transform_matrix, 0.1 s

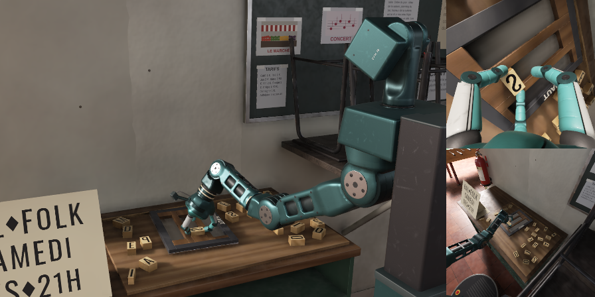R 721 138 57, 51 -6 -86, 32 -91 25, 50, tips 0 -34 153, 26 15 151, -31 18 153. Base. Camera -656 742 765, 85 -44 -28, -45 -89 1
matrix: 0.799 0.317 0.511 0.721 0.401 -0.914 -0.058 0.138 0.449 0.251 -0.858 0.057; gripper: 0.050; thumb: 0.000 -0.034 0.153; index: 0.026 0.015 0.151; middle: -0.031 0.018 0.153
base: 0.000 0.000 0.000

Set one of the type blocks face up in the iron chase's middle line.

matrix: 0.800 0.316 0.509 0.721 0.399 -0.915 -0.058 0.138 0.448 0.250 -0.859 0.056; gripper: 0.051; thumb: 0.000 -0.035 0.153; middle: -0.033 0.019 0.153
